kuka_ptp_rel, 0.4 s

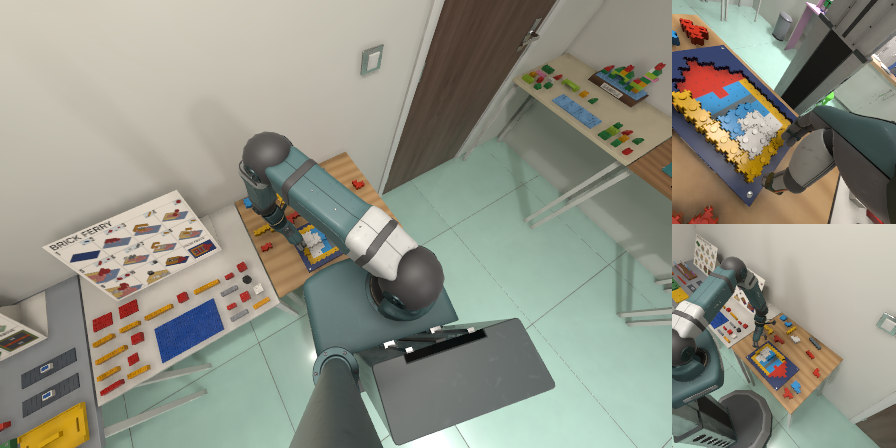R joints -36 72 91 44 -165, 391 211 70, 21 -4 -98, -90 -40 -18, 58, tips 15 12 124, 18 87 125, 4 83 126. Torso joints 825. Base. Camera -4 158 994, 41 -11 -91, -27 -96 0

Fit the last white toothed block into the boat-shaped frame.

PTP_REL {A1 2.44, A2 -2.90, A3 2.17, A4 -11.35, A5 32.16}
GRIP(55.1)
SET_index({index_x 2.4, index_y -3.6, index_z 0.7})
